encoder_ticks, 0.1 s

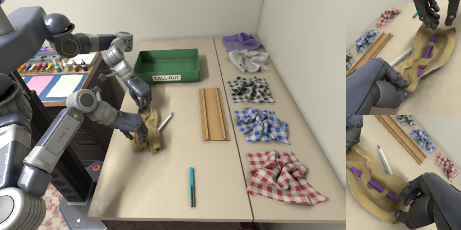R joints 57 78 -83 130 54 -81 55, 406 -141 56, 1 0 -100, 97 26 1, 15, tips 15 32 124, 21 63 125, 4 62 126, -13 63 121, -28 64 109. L joints 44 71 -88 125 47 -73 52, 401 38 32, 2 -11 -99, -86 50 -7, 0, tips 13 -43 124, 21 -50 126, 5 -50 127, -12 -47 121, -28 -49 109. Torso joints 562. Base. Camera 602 -637 641, -7 71 -70, 100 4 -7
2702,2936,1106,3528,2665,1122,2675,15,15,32,124,21,63,125,4,62,126,-13,63,121,-28,64,109,2546,2852,1052,3475,2581,1221,2642,0,13,-43,124,21,-50,126,5,-50,127,-12,-47,121,-28,-49,109,562,0,0,2048

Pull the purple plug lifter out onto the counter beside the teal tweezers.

2666,2936,1104,3502,2658,1116,2690,16,15,32,124,21,63,125,4,62,125,-13,63,122,-28,65,109,2546,2852,1052,3475,2582,1222,2641,0,20,-78,103,19,-28,114,5,-36,119,-12,-48,122,-28,-49,109,562,0,0,2048
